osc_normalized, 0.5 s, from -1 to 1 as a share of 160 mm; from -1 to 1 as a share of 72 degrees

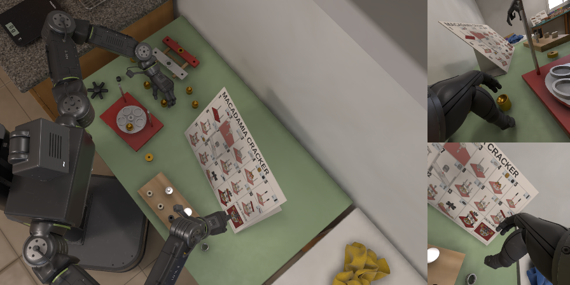R 527 -66 177, 0 1 -100, 87 50 0, 54, tips 13 6 104, 20 73 105, 5 73 105, -8 34 55, -18 33 50. L 297 397 24, 10 -41 -91, -84 45 -29, 61, tips 13 1 104, 20 -73 106, 5 -73 106, -8 -34 56, -18 -33 50. Base. Camera 488 -278 1550, 1 33 -94, 99 10 4

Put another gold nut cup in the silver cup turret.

[0.000, 0.004, 0.000, 0.000, 0.000, 0.000, -0.34, 0.000, 0.000, 0.000, 0.000, 0.000, 0.000, 0.000, 0.000, 0.000, 0.000, 0.000, 0.000, 0.000, 0.000, 0.000, -0.209, 0.187, 0.164, 0.120, 0.028, 0.000, -0.37, 0.021, -0.095, 0.012, 0.000, 0.000, 0.000, 0.000, 0.000, 0.000, 0.000, 0.000, 0.000, 0.000, 0.000, 0.000, 0.000, 0.000, 0.000]
